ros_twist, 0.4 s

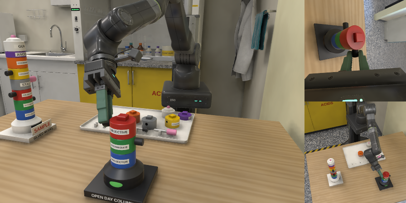R 831 -222 154, 64 20 -74, 77 -13 63, 15. Base. Camera 1275 -80 331, -95 -8 -28, -9 100 1

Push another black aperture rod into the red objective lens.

twist: {linear: {x: 0.000, y: -0.001, z: 0.000}, angular: {x: 0.00, y: 0.00, z: 0.00}}
gripper: {position: 0.031}
cmd_vel: {linear: {x: 0.000, y: 0.000}, angular: {z: 0.000}}
